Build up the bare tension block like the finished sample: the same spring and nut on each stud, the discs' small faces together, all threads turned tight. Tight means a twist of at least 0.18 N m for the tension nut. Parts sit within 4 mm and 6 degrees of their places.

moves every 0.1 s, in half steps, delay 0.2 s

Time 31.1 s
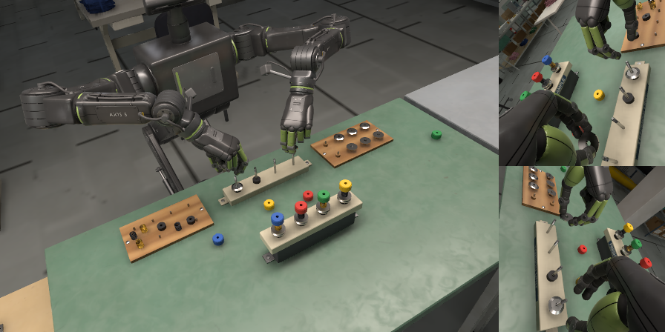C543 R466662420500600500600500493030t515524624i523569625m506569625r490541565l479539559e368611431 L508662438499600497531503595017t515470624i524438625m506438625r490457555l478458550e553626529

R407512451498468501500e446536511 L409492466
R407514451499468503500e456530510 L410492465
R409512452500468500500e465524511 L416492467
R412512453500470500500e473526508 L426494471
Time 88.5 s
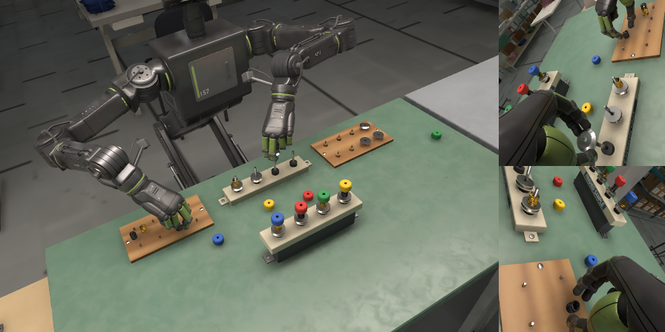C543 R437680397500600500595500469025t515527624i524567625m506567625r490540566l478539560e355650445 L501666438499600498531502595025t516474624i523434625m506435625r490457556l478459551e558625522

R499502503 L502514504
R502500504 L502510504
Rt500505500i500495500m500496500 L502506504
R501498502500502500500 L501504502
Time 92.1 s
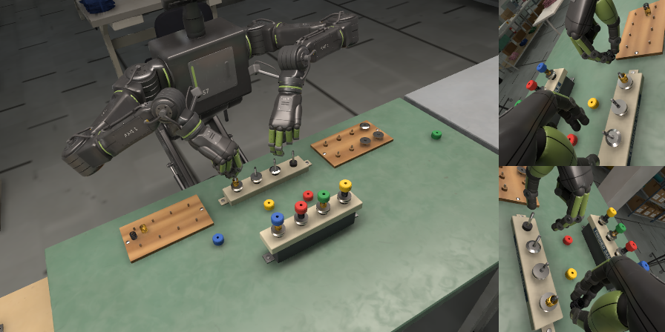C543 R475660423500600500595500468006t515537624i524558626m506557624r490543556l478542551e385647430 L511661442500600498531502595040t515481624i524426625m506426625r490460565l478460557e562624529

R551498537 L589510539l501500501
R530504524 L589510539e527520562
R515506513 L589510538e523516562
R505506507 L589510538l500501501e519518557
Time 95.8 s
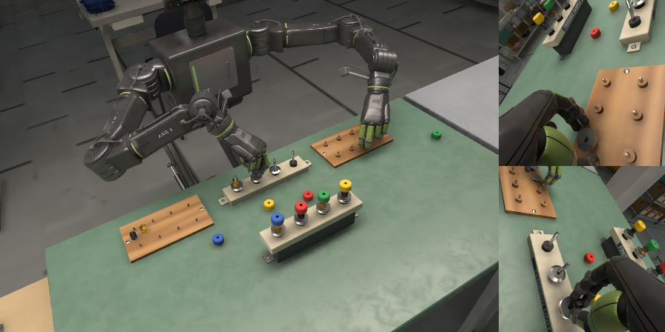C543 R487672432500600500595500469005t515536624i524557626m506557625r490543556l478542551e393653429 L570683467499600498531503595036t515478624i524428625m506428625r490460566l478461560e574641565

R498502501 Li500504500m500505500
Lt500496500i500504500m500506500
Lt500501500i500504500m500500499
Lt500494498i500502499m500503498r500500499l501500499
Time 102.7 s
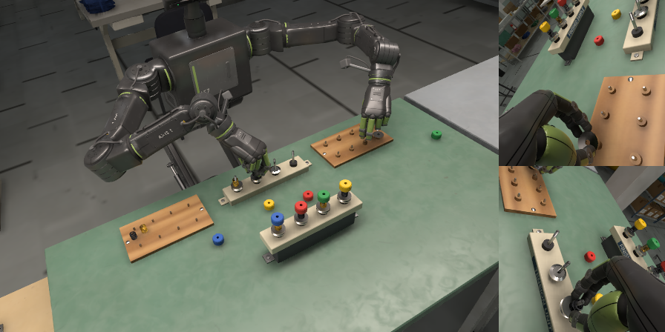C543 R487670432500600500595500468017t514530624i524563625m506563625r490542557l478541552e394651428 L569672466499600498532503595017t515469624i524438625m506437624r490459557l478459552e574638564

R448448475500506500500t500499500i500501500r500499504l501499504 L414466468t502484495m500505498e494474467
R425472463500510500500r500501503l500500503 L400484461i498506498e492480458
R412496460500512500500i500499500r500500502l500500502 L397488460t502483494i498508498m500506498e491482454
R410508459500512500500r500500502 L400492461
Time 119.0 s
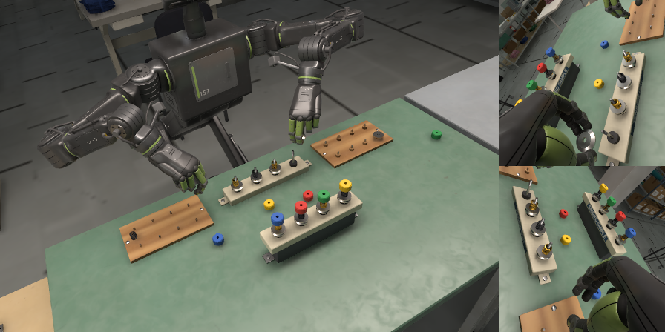C543 R443664409500600500595500469025t515527624i524567626m506567625r490540566l478539560e356647443 L516660447500600498531502595025t515474624i524435625m506434625r490457556l478458551e564624534

R414506459 L497500499
R413506457 L501500502
R417510460
R426520465
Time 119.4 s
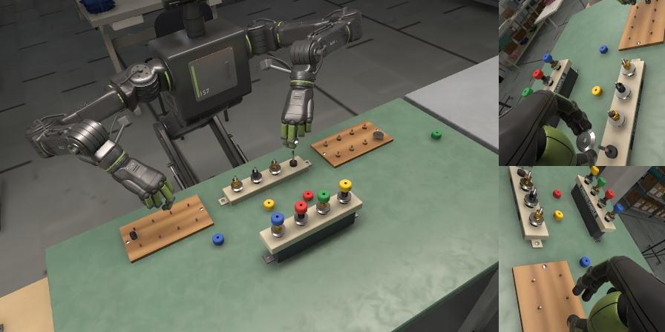C543 R424666399500600501595500469025t515527624i524567626m506567625r490540566l478539560e347644451 L514661445500600498531502595025t515474624i524435625m506434625r490457556l478458551e564623532

R445528474498498501500
R470530487
R490524498
R498516501
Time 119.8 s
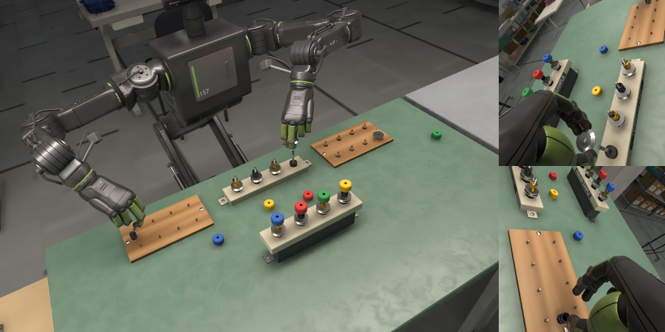C543 R410671392500600500595500469025t515527624i524567626m506567625r490540566l478539560e343643455 L514661445500600498531502595025t515474624i524435625m506434625r490457556l478458551e564624533

R501508502
L499498503
hold
hold
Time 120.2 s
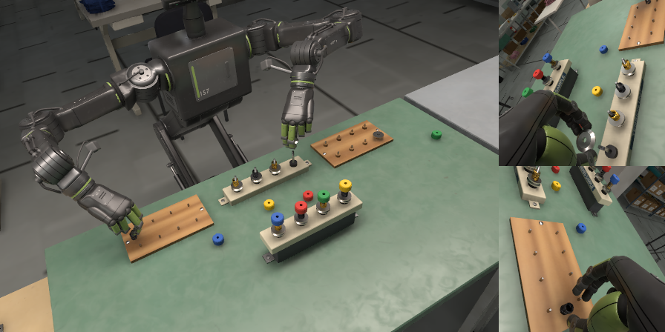C543 R409674391500600500595500470025t515527624i524567626m506567625r490540566l478539560e343643455 L514661445500600498531502595025t515474624i524435625m506434625r490457556l478458551e564624533

hold
hold
hold
R504496505 L504498505
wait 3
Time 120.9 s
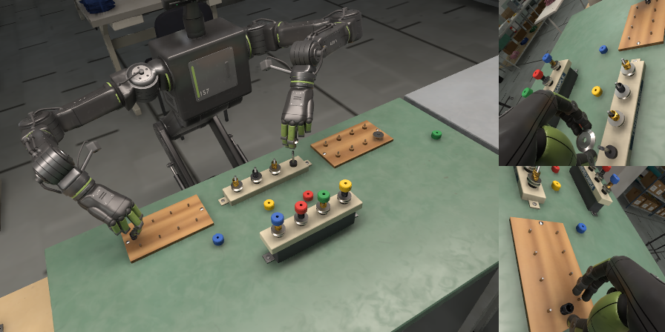C543 R410674392500600500595500469025t515527624i524567626m506567625r490540566l478539560e343643455 L514661445500600498531502595025t515474624i524435625m506434625r490457556l478458551e564624533

L499504503
L500512504
L502518504
L502520504
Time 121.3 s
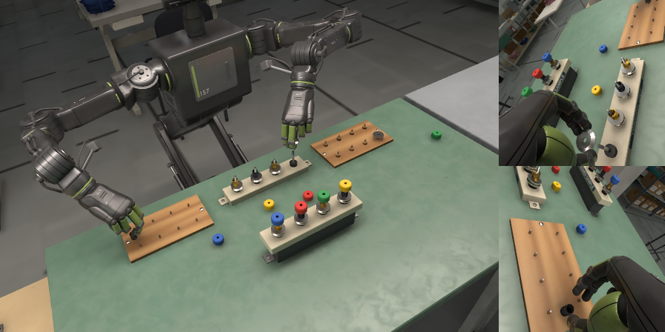C543 R410674392500600500595500469025t515527624i524567626m506567625r490540566l478539560e343643455 L514662445500600498531502595025t515474624i524435625m506434625r490457556l478458551e564624533

L500520504
L500520504
L501516502
L501512502
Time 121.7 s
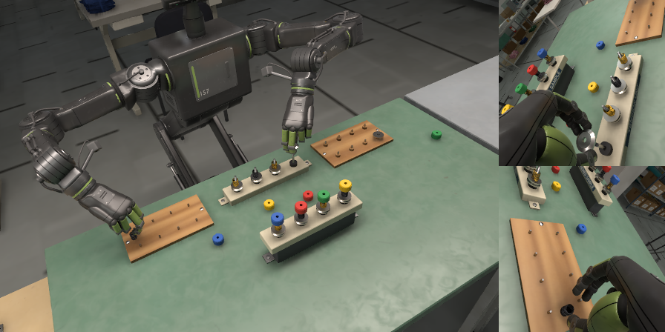C543 R410674392500600500595500469025t515527624i524567626m506567625r490540566l478539560e343643455 L514667446500600498531502595025t515474624i524435625m506434625r490457556l478458551e565627533

L502508504
L502506504
L501506502
L499504503
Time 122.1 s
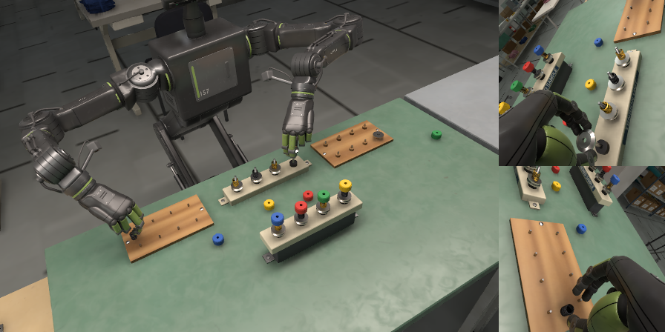C543 R410674392500600500595500469025t515527624i524567626m506567625r490540566l478539560e343643455 L514669446500600498531502595025t515474624i524435625m506434625r490457556l478458551e565628533

hold
hold
hold
L502502504
L501506502
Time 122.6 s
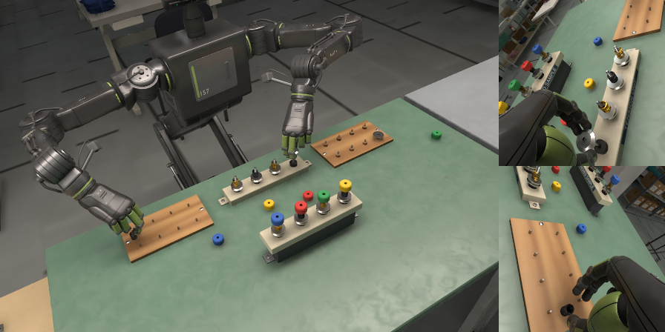C543 R410674392500600500595500469025t515527624i524567626m506567625r490540566l478539560e343643455 L514670446500600498531502595025t515474624i524435625m506434625r490457556l478458551e565628533

L501512502
L501516502
L502520504
L500522504
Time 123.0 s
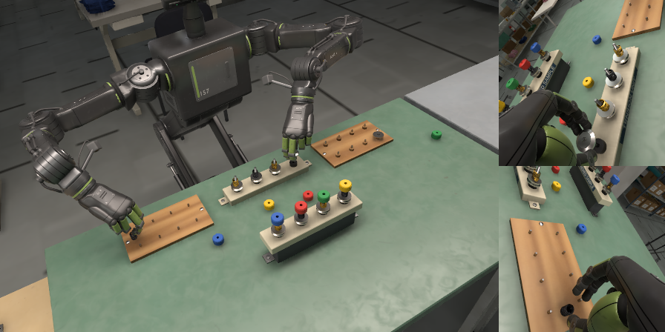C543 R410674392500600500595500469025t515527624i524567626m506567625r490540566l478539560e343643455 L514673446500600498531502595025t515474624i524435625m506434625r490457556l478458551e565630533

L499522503t503483496m499509497
L501520502
L501516502
L501510502
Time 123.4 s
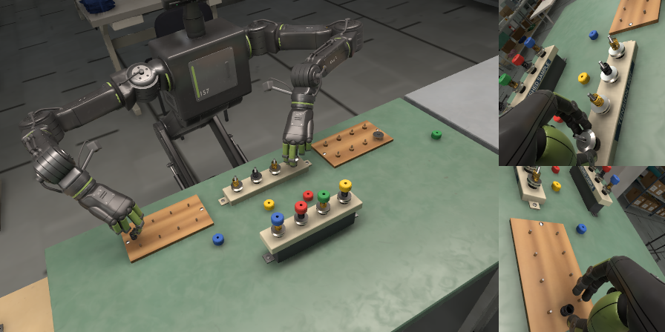C543 R410674392500600500595500469025t515527624i524567626m506567625r490540566l478539560e343643455 L514678446500600498531502595025t516474624i524435625m506435625r490457556l478458551e565632533

L501506502
Lt500487497i499508498m500505498
Lt500495499i500503499m500502499
L502498504500502500500t500501500i500499500m500499500
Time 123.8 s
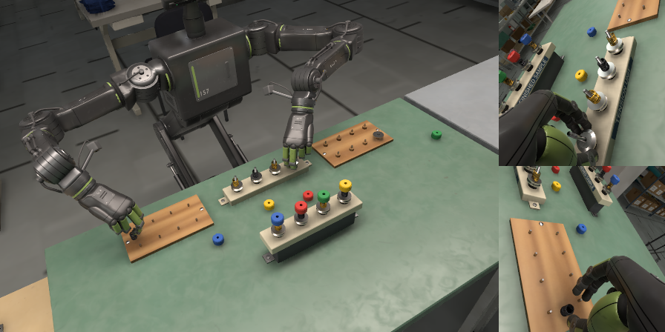C543 R410674392500600500595500469025t515527624i524567626m506567625r490540566l478539560e343643455 L514680446500600498531502595025t516475624i524435625m506435625r490457556l478458551e566634533

Lt500503500i500497500m500497500
L501496502500498500500t500505500i500495500m500495500
L499490503t500507500i499491500m500492500r500500503l500502503e497486497
L499480503t499504500i499493500r500501504
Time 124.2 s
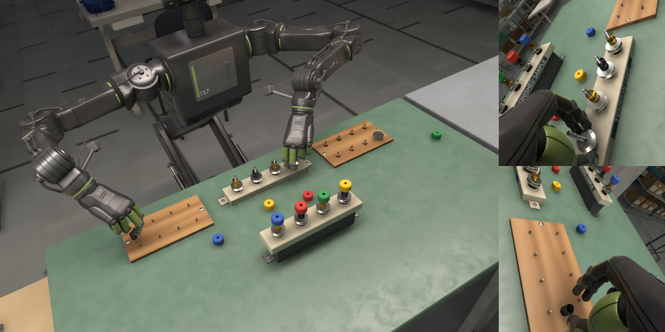C543 R410674392500600500595500469025t515527624i524567626m506567625r490540566l478539560e343643455 L514680446500600498531502595031t516478624i524432625m506432625r490457556l478458551e566634533

L501462502t499501500i499496500m501497500r500502507l501502506
L502442504r500501504l500501503
L507424506r500499504
L517418510r500500502l500500502
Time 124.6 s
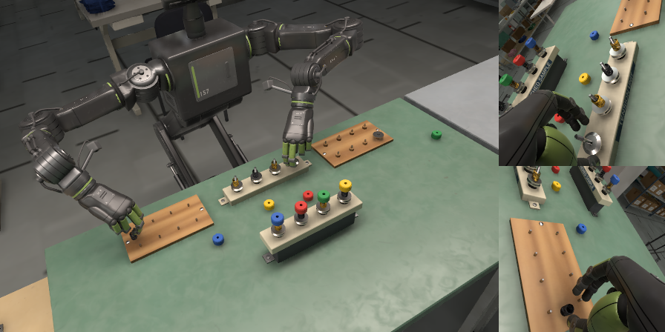C543 R410674392500600500595500469025t515527624i524567626m506567625r490540566l478539560e343643455 L514673446500600498530502595041t515481624i523425625m506426625r490459562l478460556e565629533

L546440519r500500502
L573472531e522500549
L589498538r500501501l500500502e527514560
L591506539r500501501e524520559
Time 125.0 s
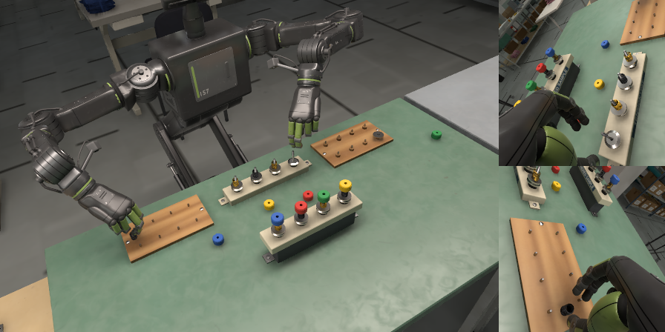C543 R410674392500600500595500469025t515527624i524567626m506567625r490540566l478539560e343643455 L523661449500600498531502595041t515481624i523425625m507426625r490459564l478460558e567626540

L589510538r500501501l501500501e520522555
R499498503 L588510536e516516556
L589512538
L589510538
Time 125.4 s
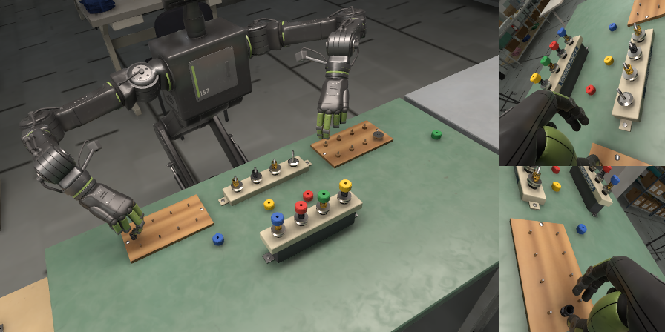C543 R410674392500600500595500469025t515527624i524567626m506567625r490540566l478539560e343643455 L542663457500600498531502595041t515481624i523425625m507426625r490460566l479460559e572630552

L589510538
L590510537
L590510537
L589512538500500500500
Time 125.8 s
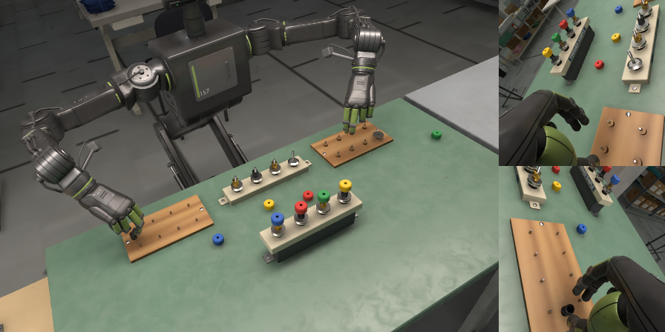C543 R410674392500600500595500469025t515527624i524567626m506567625r490540566l478539560e343643455 L562665465499600498531502595041t515481624i523425625m507426625r490460566l479460559e573634562

L578520533e502508523
L565530528
L543532518500500500500
L520530511
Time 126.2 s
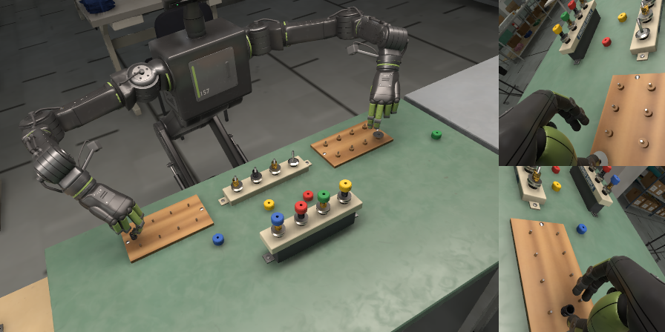C543 R410674392500600500595500469025t515527624i524567626m506567625r490540566l478539560e343643455 L579670472499600498531503595041t515481624i523425625m507426625r490460566l479460559e574637567

L506520504
L501512502
L498504501
hold
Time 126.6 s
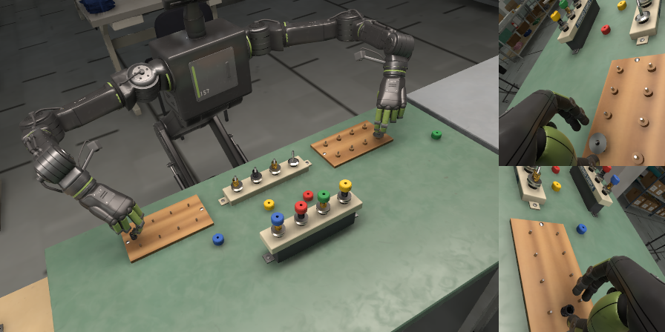C543 R410674392500600500595500469025t515527624i524567626m506567625r490540566l478539560e343643455 L581675473499600498531502595041t515481624i523425625m507426625r490460566l479460559e574639568

hold
hold
L501504502
L499512503
L500522504
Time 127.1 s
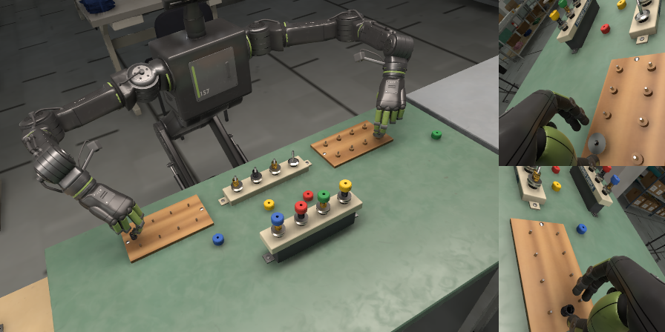C543 R410674392500600500595500469025t515527624i524567626m506567625r490540566l478539560e343643455 L581676473499600498531502595041t515481624i523425625m507426625r490460566l479460559e574639568

L499528503
L499524503
L499516503
L501508502498500501500
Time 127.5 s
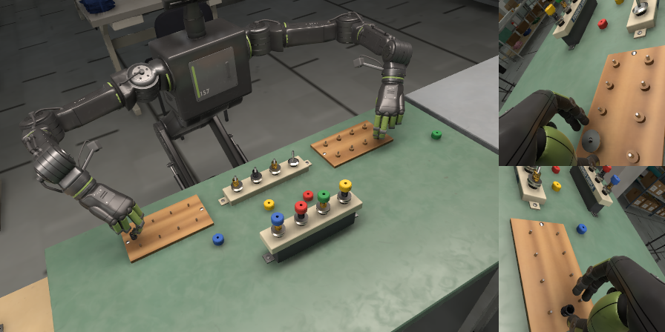C543 R410674392500600500595500469025t515527624i524567626m506567625r490540566l478539560e343643455 L581681473499600498531502595041t515481624i523425625m507426625r490460566l479460559e574641569

L501504502
hold
Lt500495500i500505500m500504500
L498498501500502500500
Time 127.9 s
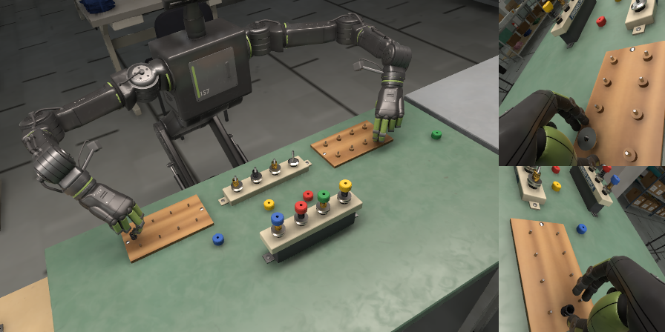C543 R410674392500600500595500469025t515527624i524567626m506567625r490540566l478539560e343643455 L581683473499600497530503595041t515481624i523425625m507426625r490460566l479460559e574642569

Lt500495500i500505500m500504500
L499498503500502500500t500495500i500505500m500504500
Lt500496500i500505500m500504500
L501498502t500496500i500506500m500504500
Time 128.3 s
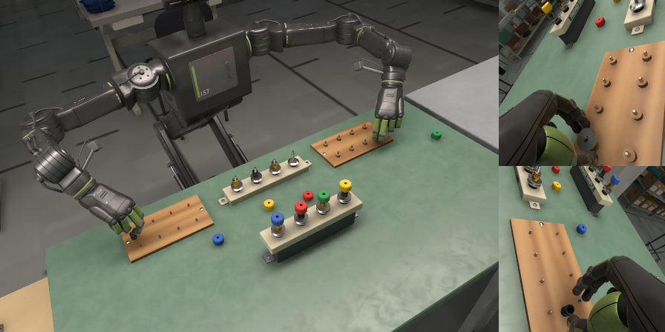C543 R410674392500600500595500469025t515527624i524567626m506567625r490540566l478539560e343643455 L581683473499600497532503595030t515475624i523431626m506431625r490460566l479460559e574642569

Lt500497499i500502499m500501500
Lt501490497i499505498m500503498r500500499l500500499
L501496502t501483495i499508497m499506497r500500497l500500497
L501488502t502482495i499509498m499507497
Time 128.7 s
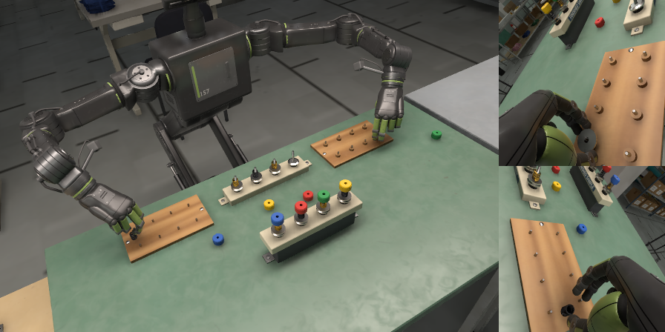C543 R410674392500600500595500469025t515527624i524567626m506567625r490540566l478539560e343643455 L581683473499600497532503595027t515474624i524433625m507432625r490460565l479460559e574642569

L499468503r500500497
L496446502i499510498m500507498r500500497l501499498
L490424498l501499498e499468492
L477414493t501484496i498510497r500500497l500499498
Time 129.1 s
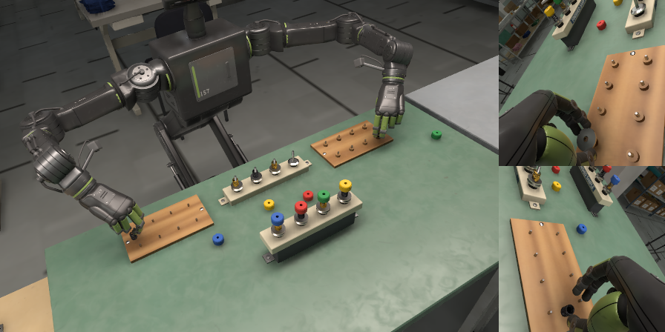C543 R410674392500600500595500469025t515527624i524567626m506567625r490540566l478539560e343643455 L581677473499600497532503595025t515473624i524433626m506433624r490460562l479460556e574640568

L448434481
L419464470r500499497l500500498
L406482465
L403490464t502483495l500499498e496486467
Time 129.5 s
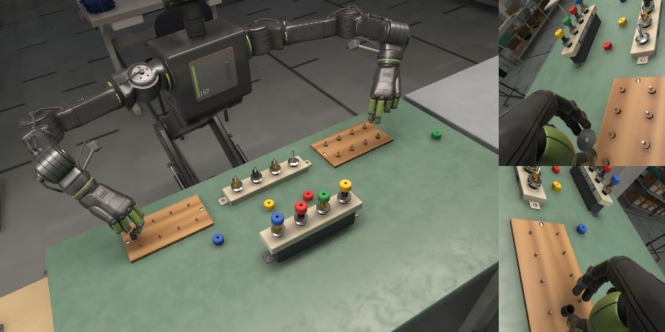C543 R410674392500600500595500469025t515527624i524567626m506567625r490540566l478539560e343643455 L568663467499600497532503595025t515473624i524433625m506434624r490459558l479459553e574634564

L403492464e494478461
L406492465r499499499
L406492465500498500500
L406492465
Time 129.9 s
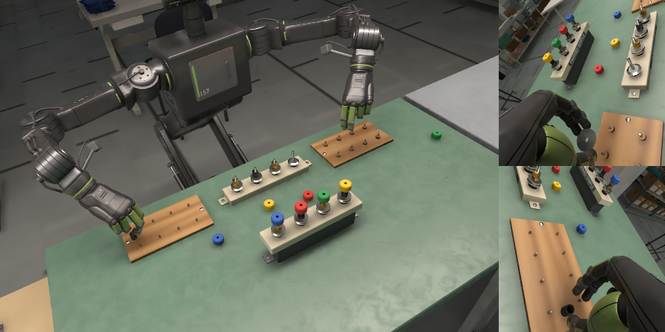C543 R410674392500600500595500469025t515527624i524567626m506567625r490540566l478539560e343643455 L550662460499600498532503595025t515473624i524433625m506433624r490459557l478458552e572631556

L406490465498500501500r500499499l500500499
L406490465498500501500
L411492467e477478442
L422494471e475474448
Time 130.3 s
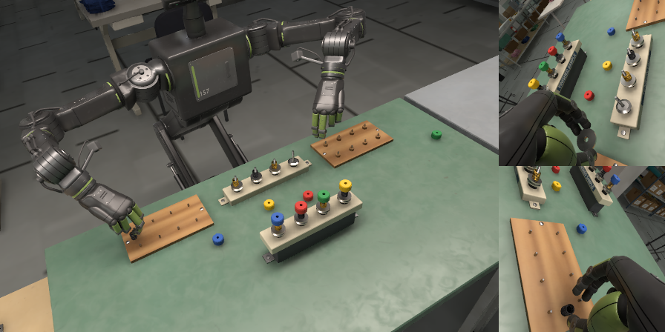C543 R410674392500600500595500469025t515527624i524567626m506567625r490540566l478539560e343643455 L529660452499600498531503595025t515473624i524433625m506433624r490458556l478458551e569628544

L441494480
L462498488
L481500495
L491502500
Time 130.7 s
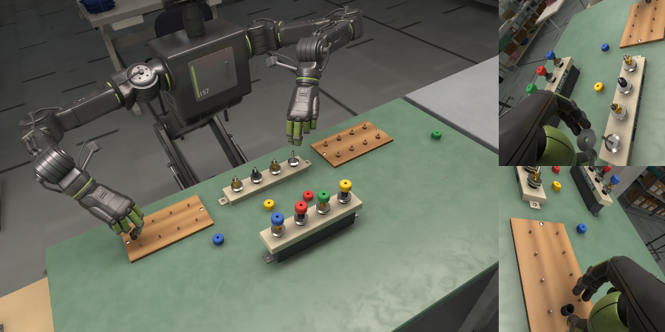C543 R410674392500600500595500469025t515527624i524567626m506567625r490540566l478539560e343643455 L515660446499600498531502595025t515473624i524433625m506433624r490458556l478458551e565624535

hold
hold
L501498502
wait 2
R501502502 L501500502
R499510503 L499506503
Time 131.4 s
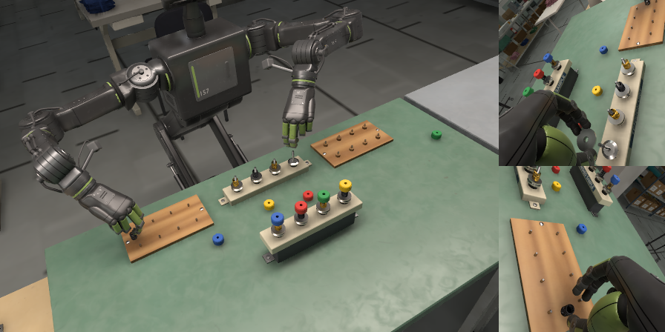C543 R410674392500600500595500469025t515527624i524567626m506567625r490540566l478539560e343643455 L514661446499600498531503595025t515473624i524433625m506433624r490458556l478458551e564624534

R498520501 L500514504
R498528501 L500518504
R499524503 L500520504
R500516504 L499520503
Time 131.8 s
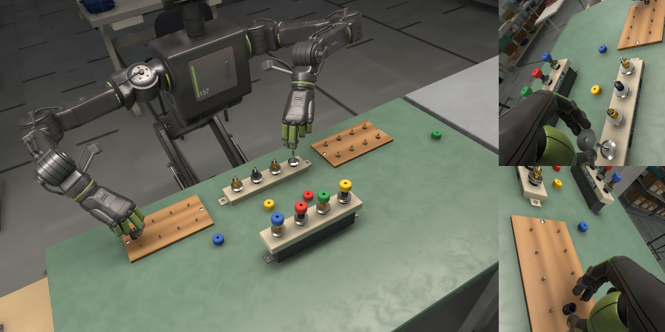C543 R409678391500600500595500469025t515527624i524567626m506567625r490540566l478539560e342643456 L514663446499600497531503595025t515473624i524433625m506433624r490458556l478458551e565625534

R501508502 L501516502
R501502502 L502512504
L502508504
Rt500504500i500494500m500496500 L499506503
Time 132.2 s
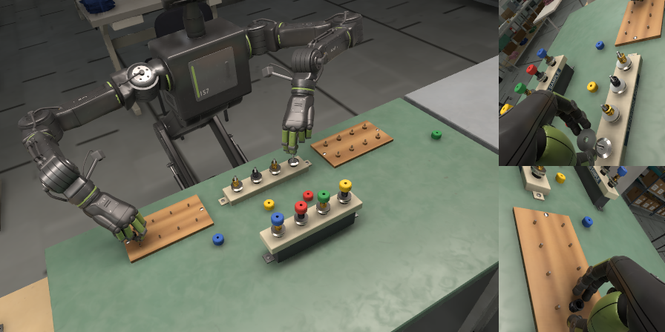C543 R409682391500600500595500470025t515527624i524567626m506567625r490540566l478539560e342643456 L514667446499600497531503595025t515473624i524433625m506433624r490458556l478458551e565627534

R501498502500502500500 L499506503
Rt500504500i500494500m500496500
R499498503500502500500t500504500i500494500m500496500 L502500504
Ri500494500m500496500
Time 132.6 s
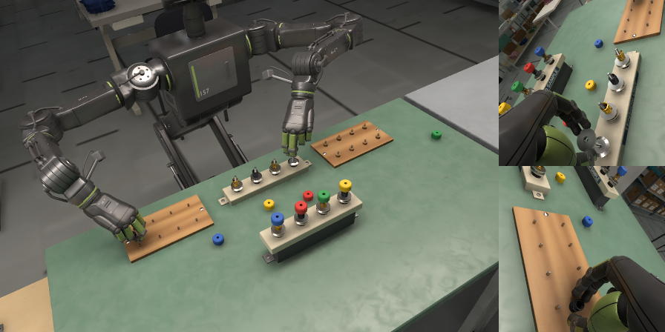C543 R409682391500600500595500469017t515530624i524562626m506564625r490540566l478539560e342643456 L514669446499600498531503595025t515473624i524433625m506433624r490458556l478458551e565628534

Rt500504500i499494499m500496500
R502496504t500499500i499498499m500496500 L501498502
Rm500496500 L501500502
R501496502t501503499i500498499m500500499 L501504502
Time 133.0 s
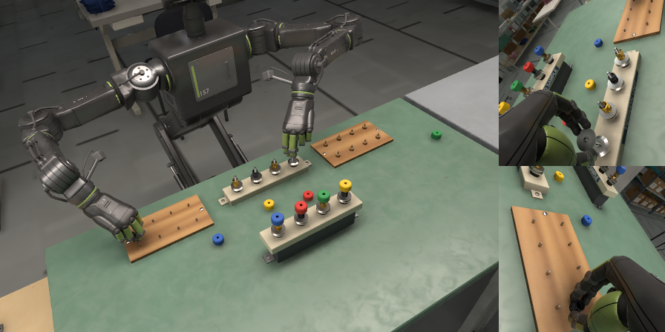C543 R409682391500600500595500468010t515533624i524556626m506559625r490540566l478539560e342642456 L514669446499600497531503595025t515473624i524433625m506433624r490458556l478458551e565628534

Rt501512497i499495499m500498499r500500498l501500498 L499508503
Rt501513497r500500497 L499514503
Rt501509498m500497499l501500497 L499518503
Rt501509498i499494498m500495498r500500497l501500497 L502522504
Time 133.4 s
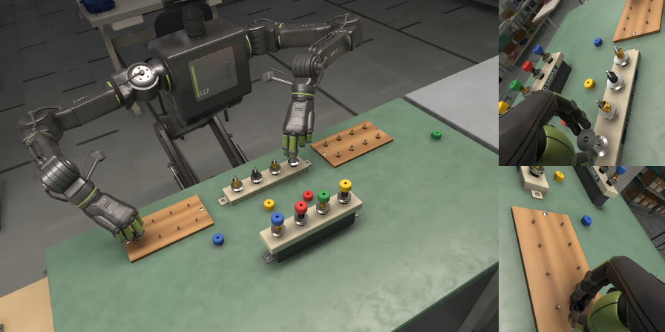C543 R409682391500600500595500468008t515534624i524556625m506558625r490541565l479539559e342642456 L514671446499600498531503595025t515473624i524433625m506433624r490458556l478458551e565629534

Rt502510497i499492497m500494497r500500497 L502524504
Rl500500498 L501520502
Rt502512496r500500497l500500498 L499512503
Rl500500498 L499508503
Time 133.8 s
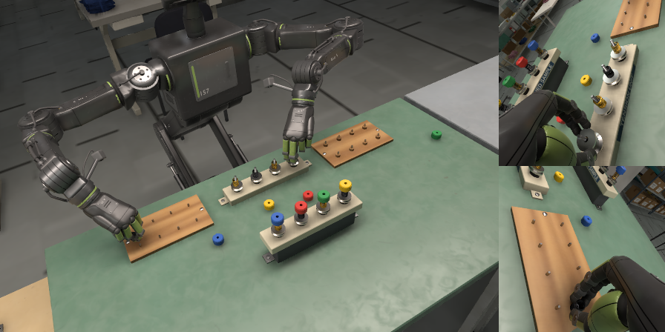C543 R409682391500600500595500468006t515535624i524555625m506558625r490540561l479539556e342642456 L514676446499600498531503595025t515473624i524433625m506433625r490458556l478458551e566632534

L501506502t501488497i499508498m501505499
Rr500501497l500501498 Lt500496499i500503499m500502499
Lt500501500i500499500m500499500
L500496504t500503500i500497500m499497500
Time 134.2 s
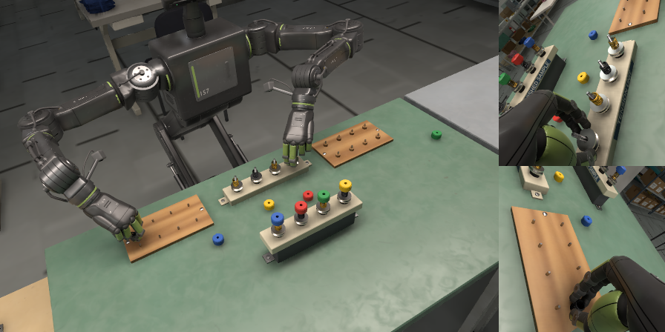C543 R409682391500600500595500468006t515535624i524555625m506558625r490540559l479539553e342642456 L514678446499600498531503595025t515473624i524433625m506433625r490458556l478458551e566633534

L500494504t500504500i500495500m500495500e497488499
Ri498492497r500502499l500501499 L501488502t500506500i500493500m500493500r500500503l501502504e498484501
L501478502i500495500m500496500r500501504l500501503e497488497
L501460502i500498500m500498500r500502507l501502506
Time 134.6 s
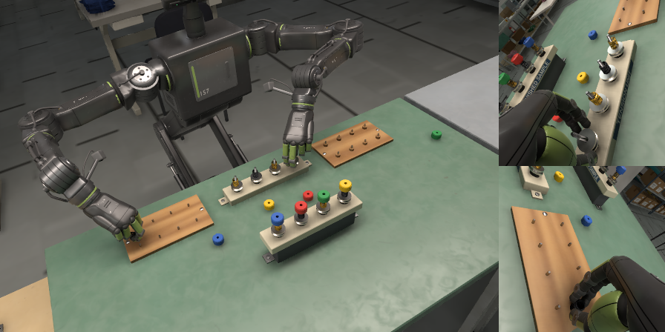C543 R409682391500600500595500468006t515535624i524555625m506558625r490541557l478540552e342643456 L514678446499600498531503595033t515477624i524429625m506429625r490458556l478458551e566631534

L504442505500498500500r500500504l500501503
L514424511500496500500r500500504l500500503
L529418522500492500500r500500502l500500502
L554440538500488500500r500500502
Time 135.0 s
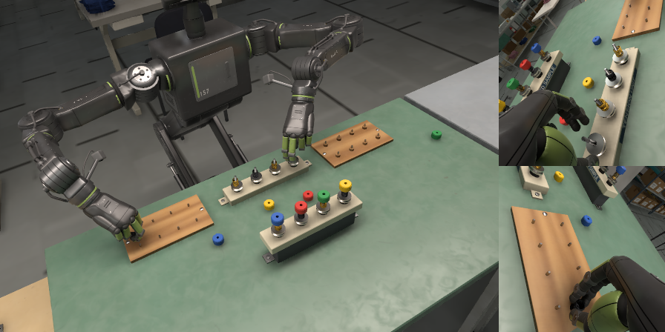C543 R409682391500600500595500468006t515535624i525554625m506558625r490543556l478541551e342643456 L515666447499600498530503595041t515481624i524425625m506426625r490459563l478460557e565626535

L577468551500484500500r500500502e523490568
L587486558502482499500l501500501e525500576
L587488558502482499500r500501501e520502576
L585490559502482499500r500501501
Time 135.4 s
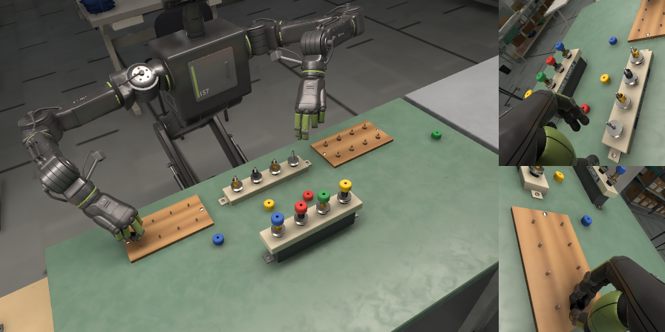C543 R409682391500600500595500468006t515535624i525554625m506558625r490543556l478541551e342643456 L527657455499600497521503598041t515481624i524425625m506426625r490459565l478461558e570624548

L587490558502482499500l500500501
L587490558502482499500
L586490556500482500500
Rt503512496i497492497m500495498l500501500 L586490556500482500500
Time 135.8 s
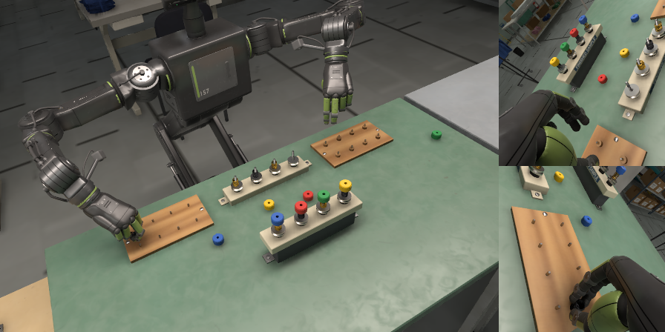C543 R409682391500600500595500468006t515535624i525554625m506558625r490543556l478541551e342643456 L546655467500600498507502600041t515481624i524425625m506426625r490460566l479461559e572626564

L586490556502482499500
L581490554502482499500e497504552
L572490549502482499500
L555492537502482499500
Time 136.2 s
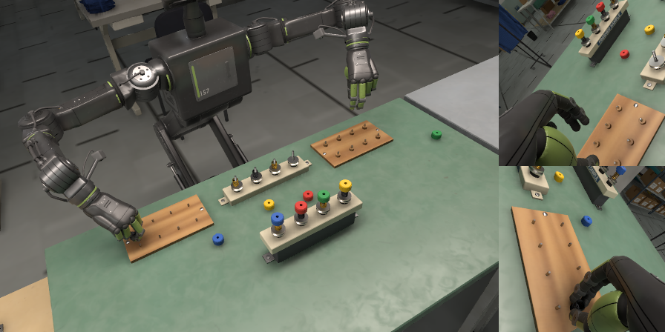C543 R409682392500600500595500468006t515535624i524555625m507558625r490543556l478542551e342642456 L564654479500600499494501600041t515481624i524426625m506426625r490460566l479461560e572629577

L537496525502484499500
L522496516500488500500
Rt503513496i498490496 L512496508500492500500
Rt503514496 L506498504
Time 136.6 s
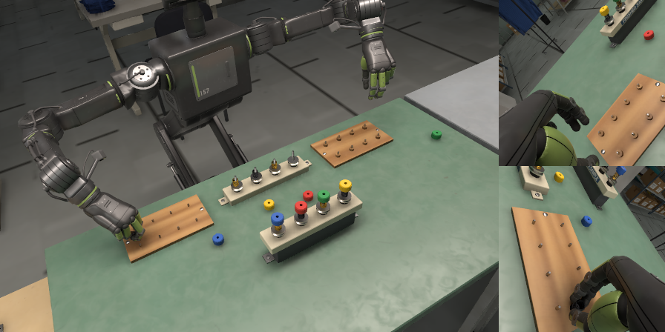C543 R409682392500600500595500468006t515535624i524555625m507558625r490543556l478542551e342642456 L575653486500600500481500598041t515481624i524426625m506426625r490460566l479461560e572630582

Rm499494498
hold
Rt503515495i497490496
hold
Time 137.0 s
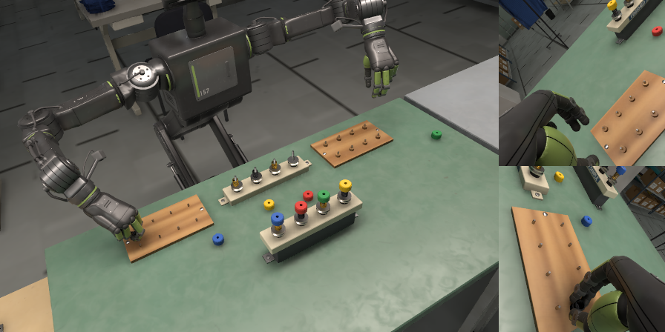C543 R409682392500600500595500468006t515535624i524555625m506558625r490543556l478542551e342642456 L576652487500600500479500598041t515481624i524426625m506426625r490460566l479461560e572630582

hold
Rt503516495i498489496
Rm500494497 L498498501
Rt503516494
